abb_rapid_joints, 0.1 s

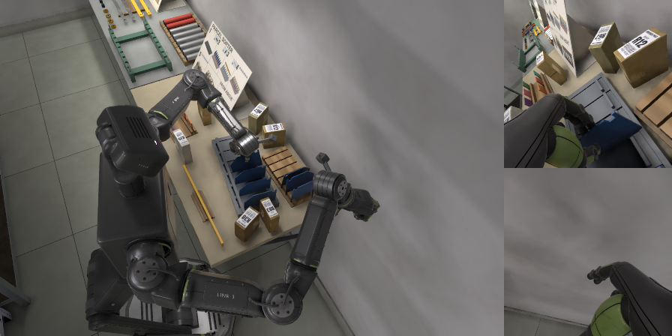R joints 89 25 -60 83 -126 95 -133, 603 -116 375, 0 0 -100, 100 0 0, 96, tips 15 -12 123, 23 106 124, 6 106 125, -10 40 66, -21 39 60. L joints 83 58 -105 117 62 -105 159, 386 343 114, 5 -3 -100, 11 -99 4, 16, tips 15 -31 124, 24 -62 125, 6 -62 125, -10 -41 66, -21 -39 60. Torso joints 452. Base. Camera 201 -584 1326, 13 58 -81, 98 -21 1
T_ROB_R: MoveAbsJ [88.5,24.5,-60.0,82.7,-125.9,95.4,-133.0], vmax, fine, tool0;
T_ROB_R: g_MoveTo 96.0;
T_ROB_R: Set_thumb [15.0,-12.3,123.0];
T_ROB_R: Set_index [23.2,105.5,124.3];
T_ROB_R: Set_middle [6.1,106.3,125.3];
T_ROB_R: Set_ring [-9.7,40.5,66.4];
T_ROB_R: Set_little [-21.5,38.9,59.5];
T_ROB_L: MoveAbsJ [82.8,58.2,-104.9,117.3,61.8,-105.2,159.3], vmax, fine, tool0;
T_ROB_L: g_MoveTo 15.7;
T_ROB_L: Set_thumb [15.2,-31.4,124.2];
T_ROB_L: Set_index [24.1,-62.3,125.1];
T_ROB_L: Set_middle [6.2,-61.9,125.0];
T_ROB_L: Set_ring [-9.7,-40.6,66.3];
T_ROB_L: Set_little [-21.4,-38.6,59.9];
Set_torso [451.7];
Set_base [0.0,0.0,0.0];

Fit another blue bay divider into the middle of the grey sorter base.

T_ROB_R: Set_thumb [14.9,-12.0,123.1];
T_ROB_R: Set_index [23.1,105.6,124.3];
T_ROB_R: Set_middle [5.9,106.3,125.3];
T_ROB_R: Set_ring [-9.7,40.6,66.5];
T_ROB_R: Set_little [-20.6,39.1,59.2];
T_ROB_L: MoveAbsJ [82.5,58.1,-104.9,117.2,61.5,-105.0,159.4], vmax, fine, tool0;
T_ROB_L: g_MoveTo 15.5;
T_ROB_L: Set_thumb [15.2,-32.0,123.9];
T_ROB_L: Set_index [24.1,-62.5,125.0];
T_ROB_L: Set_middle [6.2,-62.0,125.0];
T_ROB_L: Set_ring [-9.8,-40.6,65.5];
T_ROB_L: Set_little [-21.2,-38.6,59.9];
